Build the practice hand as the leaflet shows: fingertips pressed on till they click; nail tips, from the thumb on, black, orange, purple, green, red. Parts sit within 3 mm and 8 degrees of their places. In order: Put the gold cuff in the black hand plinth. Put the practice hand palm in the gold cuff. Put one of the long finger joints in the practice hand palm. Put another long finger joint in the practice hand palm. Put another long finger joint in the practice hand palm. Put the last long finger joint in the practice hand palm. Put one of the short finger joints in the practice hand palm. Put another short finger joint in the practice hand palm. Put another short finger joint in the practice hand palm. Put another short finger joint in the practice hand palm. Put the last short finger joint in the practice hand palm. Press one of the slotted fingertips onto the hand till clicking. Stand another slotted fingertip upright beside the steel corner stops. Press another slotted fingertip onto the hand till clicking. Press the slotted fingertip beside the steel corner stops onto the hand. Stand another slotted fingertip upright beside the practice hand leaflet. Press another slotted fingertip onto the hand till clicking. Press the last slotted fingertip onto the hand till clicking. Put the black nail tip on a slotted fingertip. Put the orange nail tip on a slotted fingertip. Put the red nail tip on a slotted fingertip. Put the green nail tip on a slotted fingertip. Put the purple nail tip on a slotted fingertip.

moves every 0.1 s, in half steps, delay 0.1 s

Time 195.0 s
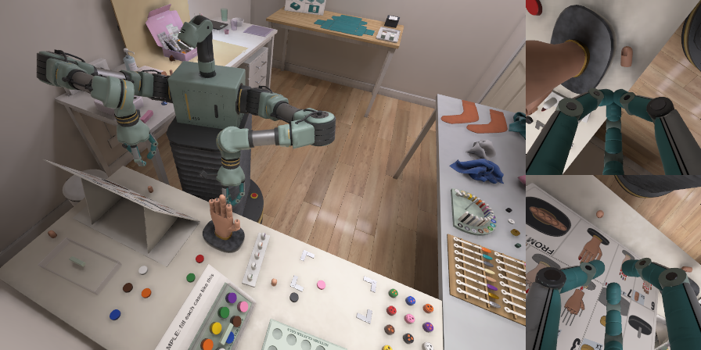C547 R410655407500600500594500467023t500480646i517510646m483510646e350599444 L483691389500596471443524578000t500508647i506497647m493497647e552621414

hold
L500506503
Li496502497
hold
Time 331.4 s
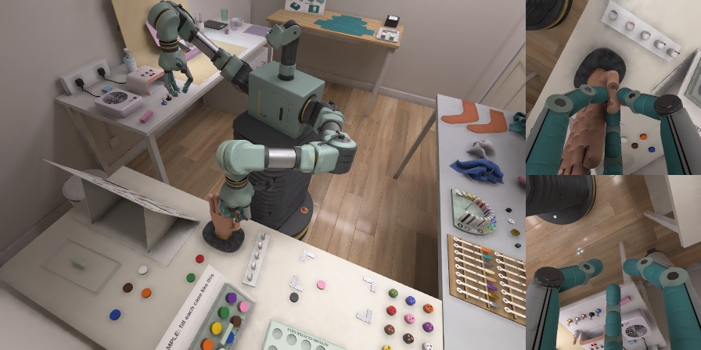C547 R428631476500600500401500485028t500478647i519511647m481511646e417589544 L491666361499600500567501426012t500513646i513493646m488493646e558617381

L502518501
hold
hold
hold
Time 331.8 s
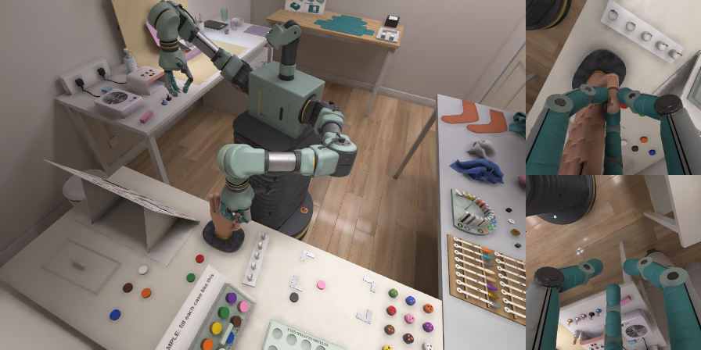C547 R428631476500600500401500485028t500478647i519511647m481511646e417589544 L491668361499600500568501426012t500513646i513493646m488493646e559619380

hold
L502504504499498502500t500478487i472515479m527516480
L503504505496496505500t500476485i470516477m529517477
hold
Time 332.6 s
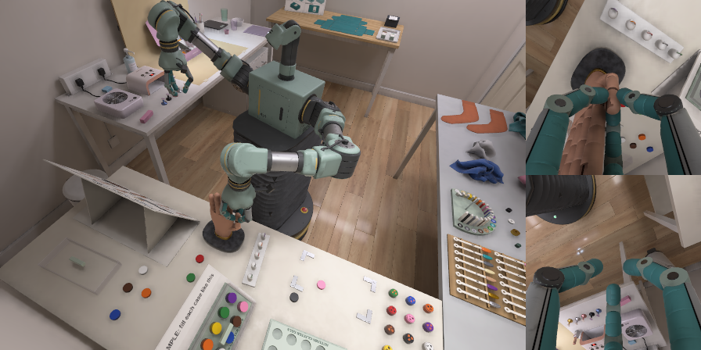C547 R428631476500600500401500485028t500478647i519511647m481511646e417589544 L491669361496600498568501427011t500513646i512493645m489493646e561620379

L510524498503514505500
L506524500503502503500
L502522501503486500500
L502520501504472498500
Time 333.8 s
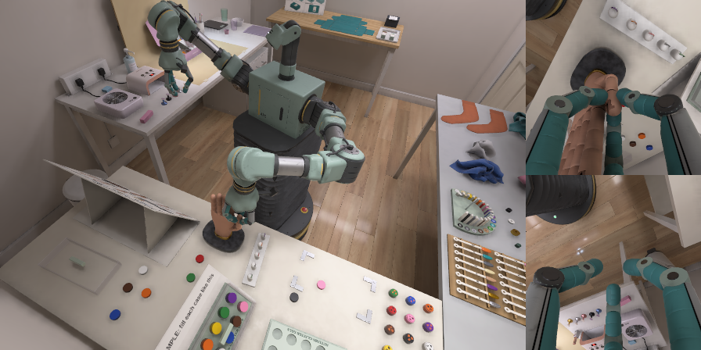C547 R428631476500600500401500485028t500478647i519511647m481511646e417589544 L493670360492600499567505426010t500512645i511491645m488494645e565624378

hold
Li474520479m530514477
hold
hold
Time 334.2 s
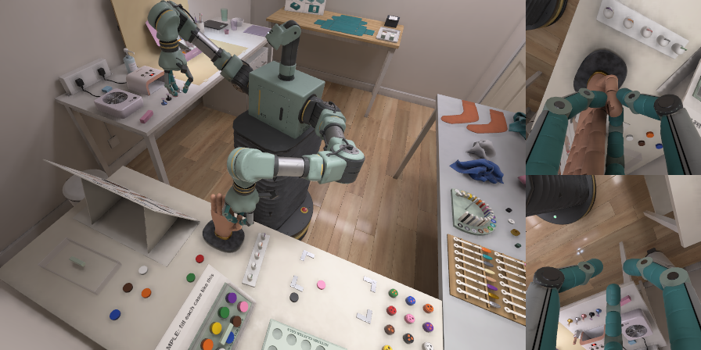C547 R428631476500600500401500485028t500478647i519511647m481511646e417589544 L493671360492600500561505421010t500512645i509489644m487497645e564624378

L502508501i476521479m531512477
L500502503500500497500
L496496505497492495500
L493494508497486492500
L493494508497482492500i476522479m532512477
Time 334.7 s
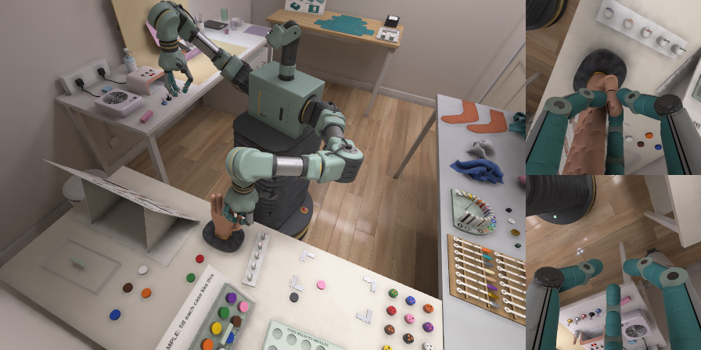C547 R428631476500600500401500485028t500478647i519511647m481511646e417589544 L492670360493600499563504422010t500512645i510489644m488496645e564623378

L495494506498482493500t500482489i480516485m524510484
Lt500494497i493507496m509504496
Lt500501500i500499500m499500500
Lt500502500i501499500m498499500
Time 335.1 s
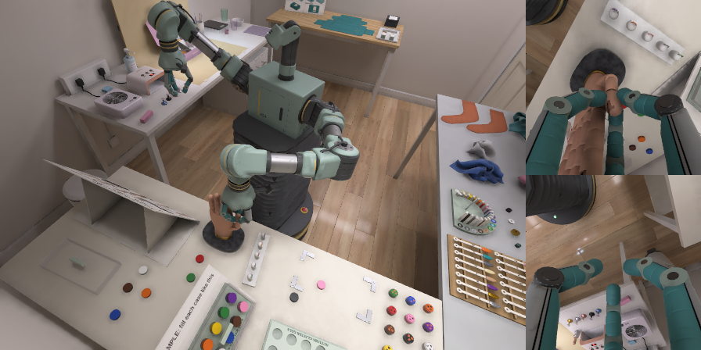C547 R428631476500600500401500485028t500478647i519511647m481511646e417589544 L491670361497600498569500428011t500513646i511489645m488496645e561622379

L502498501500498500500t500503500i502498500m497498500
Lt500504500i503499500m497498500
Lt500507500i507499500m495495500
Li509499501m496495501
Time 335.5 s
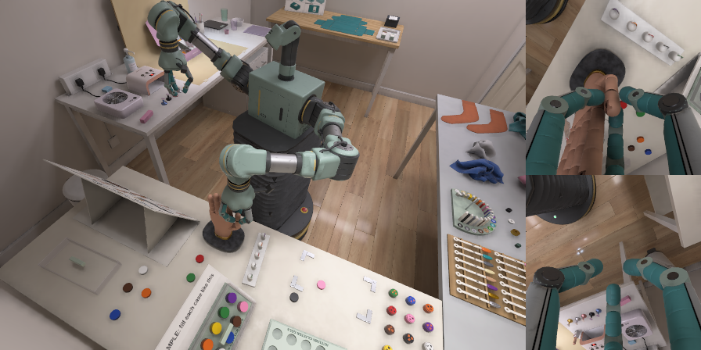C547 R428631476500600500401500485028t500478647i519511647m481511646e417589544 L491670361497600498570500429019t500517646i513487645m484494645e561622379

Lt500504501i506500501m497495501
Li502501501
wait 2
Li500501500
hold
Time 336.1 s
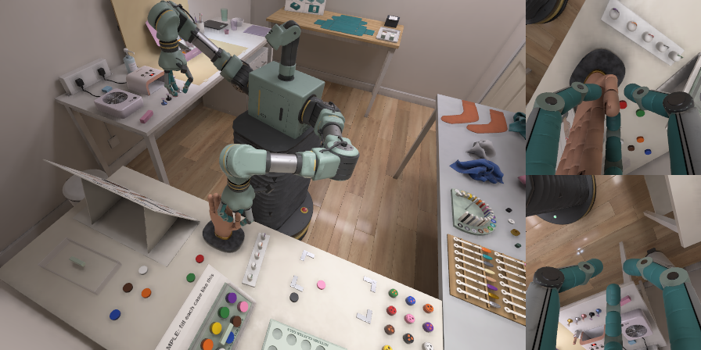C547 R428631476500600500401500485028t500478647i519511647m481511646e417589544 L491670361497600498570500429029t500523647i520488646m481489646e561622379

hold
L502490504503490497500
L500484506504480495500t500495500i497502500m503502500
L499484507504482495500t500494500i496502500m504502500
L499490504503488497500i496502500
Lt500494500i496502500m504502500
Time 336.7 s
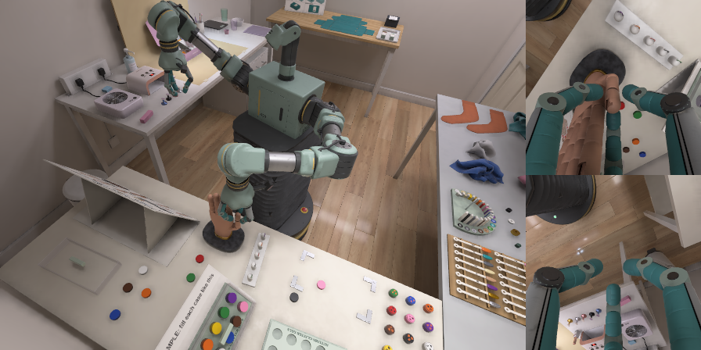C547 R428631476500600500401500485028t500478647i519511647m481511646e417589544 L491668361499600499575500434024t500519647i518489646m482490646e559621379

Lt500495500i496502500m504502500
Lt500494500i496503500m504502500
Lt500500499i496503500m504502500
Lt500494497i494504497m506504497
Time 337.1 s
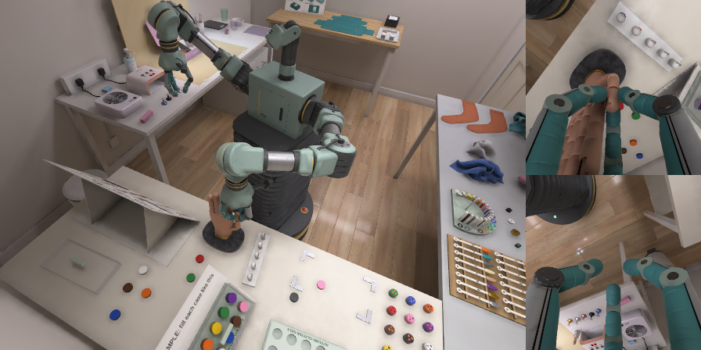C547 R428631476500600500401500485028t500478647i519511647m481511646e417589544 L491668361500600500577500436015t500514648i514492647m486492647e558620380

Lt500484491i481511488m518511488
Lt500475485i472516478m528516478
L504498501500506503500t500474483i470517475m530517475
L507504501500530506500m529516476
L511512499502554507500i470516477
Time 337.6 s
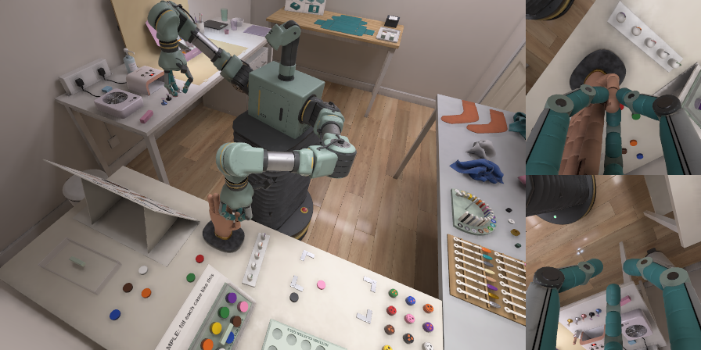C547 R428631476500600500401500485028t500478647i519511647m481511646e417589544 L491668361500600500576500435011t500512646i513493646m488493646e559620380

L511518499502556507500t500476485m529516477
L510524498502540507500
L506524500502512504500
L503522500503490503500
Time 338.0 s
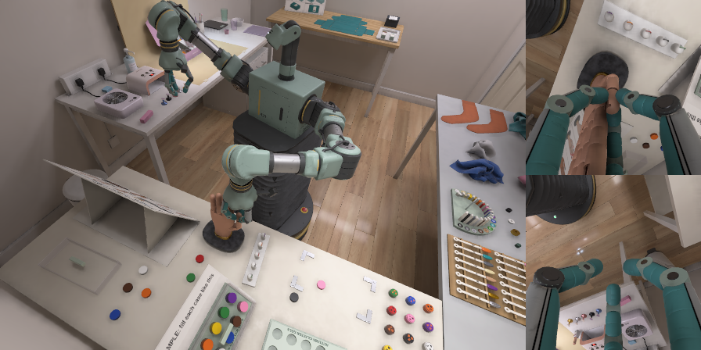C547 R428631476500600500401500485028t500478647i519511647m481511646e417589544 L492669361496600501557503418010t500512645i512492646m488494645e562621379

L500520500504474498500
L500520500504468498500
hold
L500518503501492498500
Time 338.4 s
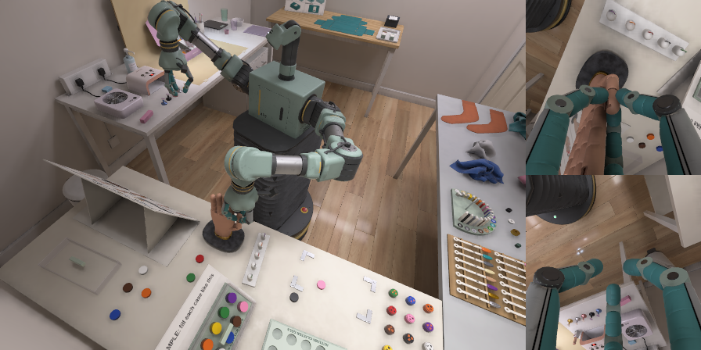C547 R428631476500600500401500485028t500478647i519511647m481511646e417589544 L493669361494600502564505423010t500512645i512492646m488494645e563623378

L500518503500510497500
L500518503498522499500
L500518503498528499500
L502518501500530500500
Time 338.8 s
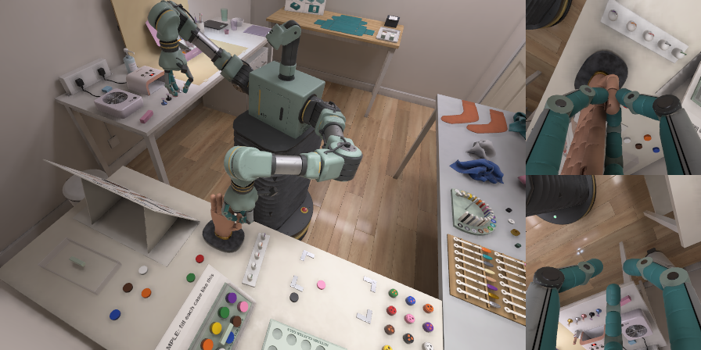C547 R428631476500600500401500485028t500478647i519511647m481511646e417589544 L492669361494600501564505423010t500512645i512492646m488494645e563622379

L502518501501522498500
hold
L500518503
hold
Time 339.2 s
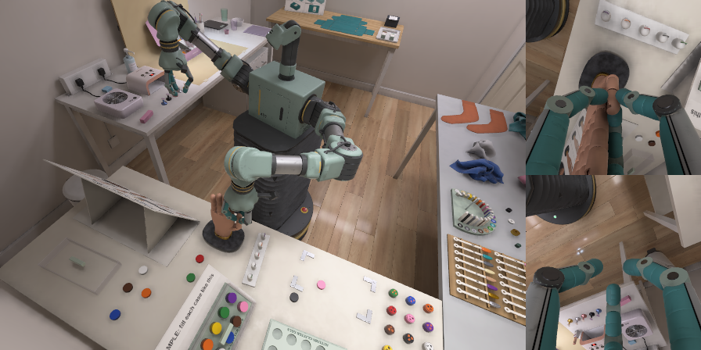C547 R428631476500600500401500485028t500478647i519511647m481511646e417589544 L493669361494600502553504415010t500512645i511491645m487495645e563622379

hold
L500518503501488498500
L500520503501478498500
L500520503503468497500
